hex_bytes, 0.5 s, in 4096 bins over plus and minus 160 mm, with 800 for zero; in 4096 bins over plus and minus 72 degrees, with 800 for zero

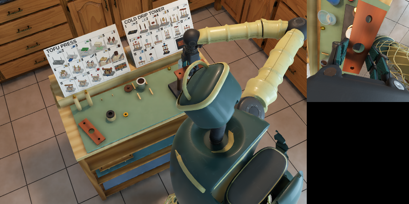R 119 1389 1130, 0 100 -1, 46 0 -89, 57. Base. Camera 1627, -5 83 55, 100 6 0

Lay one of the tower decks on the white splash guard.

8AF9058748018007F3937800800800
